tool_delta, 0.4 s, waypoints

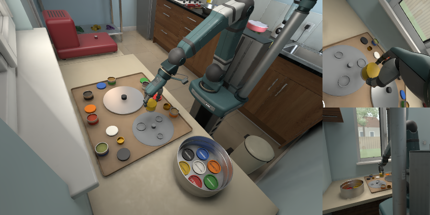R 20 499 511, -5 100 5, -77 0 -64, 33, tips 15 14 124, 15 79 125, 6 45 63. Base. Camera 626, 10 71 69, 99 -14 0

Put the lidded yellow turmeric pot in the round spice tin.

R656522475498501464485t501514498i501485498m500500500 B500500500
